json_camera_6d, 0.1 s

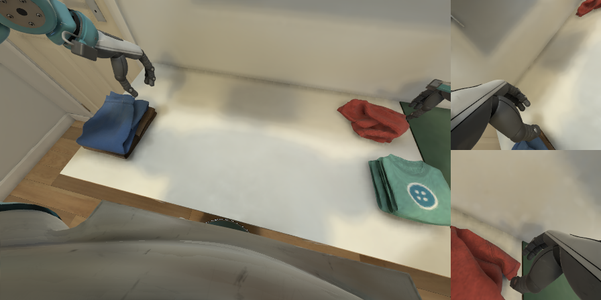R 646 -138 516, 4 44 90, 63 -71 32, 49, tips 15 15 124, 21 79 126, 4 79 125. L -229 -174 411, -4 54 84, -45 74 -50, 42, tips 15 -19 124, 21 -75 125, 4 -76 125. Base. Head 12 62. Camera 453, 0 -47 -88
{"right": {"position": [0.646, -0.138, 0.516], "rotation": [-0.774, -0.555, 0.304, 0.632, -0.708, 0.316], "gripper": 0.049, "thumb": [0.015, 0.015, 0.124], "index": [0.021, 0.079, 0.126], "middle": [0.004, 0.079, 0.125]}, "left": {"position": [-0.229, -0.174, 0.411], "rotation": [0.892, 0.400, -0.211, -0.450, 0.740, -0.499], "gripper": 0.042, "thumb": [0.015, -0.019, 0.124], "index": [0.021, -0.075, 0.125], "middle": [0.004, -0.076, 0.125]}, "base": [0.000, 0.000, 0.000], "head": [0.210, 1.082]}

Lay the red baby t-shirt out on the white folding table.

{"right": {"position": [0.646, -0.136, 0.521], "rotation": [-0.774, -0.555, 0.304, 0.632, -0.708, 0.317], "gripper": 0.050, "thumb": [0.015, 0.015, 0.124], "index": [0.021, 0.079, 0.126], "middle": [0.004, 0.079, 0.125]}, "left": {"position": [-0.229, -0.174, 0.411], "rotation": [0.892, 0.398, -0.212, -0.449, 0.740, -0.500], "gripper": 0.042, "thumb": [0.015, -0.018, 0.124], "index": [0.021, -0.075, 0.125], "middle": [0.004, -0.076, 0.125]}, "base": [0.000, 0.000, 0.000], "head": [0.210, 1.082]}
